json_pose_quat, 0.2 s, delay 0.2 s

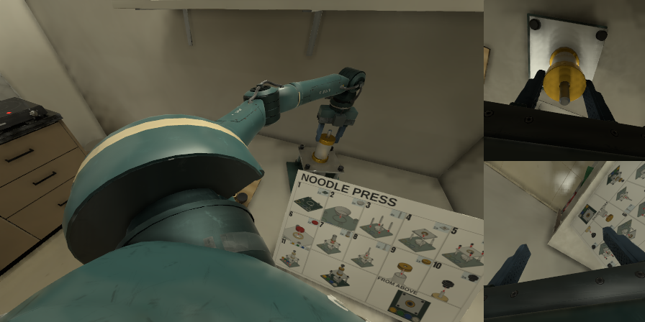R 407 -91 360, 0 0 -100, 0 100 0, 110. L 576 453 214, 0 0 -100, 84 -55 0, 57. Base. Head 66 42. Camera 63 77 589, 30 69 -66, 92 -40 0
{"right": {"position": [0.407, -0.091, 0.360], "rotation": [0.000, 0.001, 1.000, 0.000], "gripper": 0.110}, "left": {"position": [0.576, 0.453, 0.214], "rotation": [0.000, -0.880, -0.475, -0.002], "gripper": 0.057}, "base": [0.000, 0.000, 0.000], "head": [1.159, 0.726]}

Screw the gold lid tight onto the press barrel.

{"left": {"position": [0.577, 0.452, 0.214], "rotation": [0.003, -0.997, -0.079, -0.005], "gripper": 0.047}}
